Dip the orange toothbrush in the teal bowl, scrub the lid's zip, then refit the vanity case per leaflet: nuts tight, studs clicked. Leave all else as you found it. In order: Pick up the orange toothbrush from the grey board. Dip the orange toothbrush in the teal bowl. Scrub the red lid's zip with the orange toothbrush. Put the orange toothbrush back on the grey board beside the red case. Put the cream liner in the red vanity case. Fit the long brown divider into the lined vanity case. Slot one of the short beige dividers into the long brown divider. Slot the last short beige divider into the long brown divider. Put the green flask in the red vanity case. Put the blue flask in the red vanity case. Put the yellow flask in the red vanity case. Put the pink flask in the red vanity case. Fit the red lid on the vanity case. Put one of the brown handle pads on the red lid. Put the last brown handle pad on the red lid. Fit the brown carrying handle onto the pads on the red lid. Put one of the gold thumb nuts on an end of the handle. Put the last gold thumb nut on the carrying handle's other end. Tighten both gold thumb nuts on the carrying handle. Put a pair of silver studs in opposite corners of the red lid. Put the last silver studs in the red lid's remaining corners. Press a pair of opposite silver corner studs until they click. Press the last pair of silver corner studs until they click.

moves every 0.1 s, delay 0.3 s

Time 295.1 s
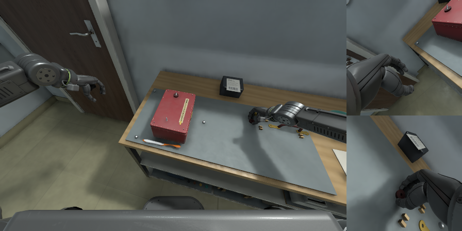C553 R604632343500600500500500600020t513521605i520554606m505555606r492534555l482533550e627554257 L421592346500600500465500406036t513485604i520437606m505437605r492466555l482468550e376548259 E500552

Rl501500498
Rt501511497i499494498m500495498l501500498
Rr500500498l501500498
Rr500500498
hold
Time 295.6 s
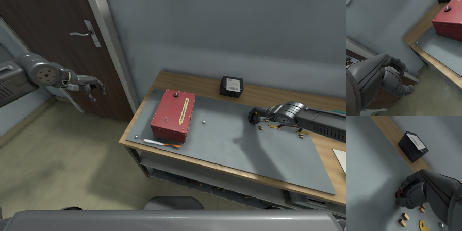C553 R604632343500600500500500600019t513522605i520553606m505554605r492534553l482533548e627554257 L421592346500600500465500406036t513485604i520437606m505437605r492466555l482468550e376548259 E500552

Rr500500498l500500498
hold
R500496499
R500490499r500501498l500501498
R497481499500499500500
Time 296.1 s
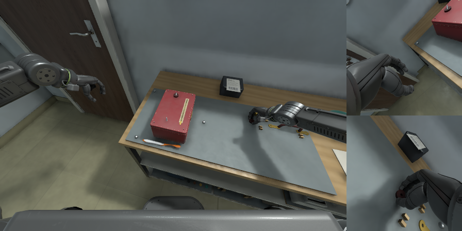C553 R604632343500600500500500600019t513522604i520553605m505554605r492533550l483533546e627554257 L421592346500600500465500406036t513485604i520437606m505437605r492466555l482468550e376548259 E500552

R492472498500497500500
R482465496500495500500
R468460494500491500500r499501499l500501499
R457458493500488500500
R451457492500486501500
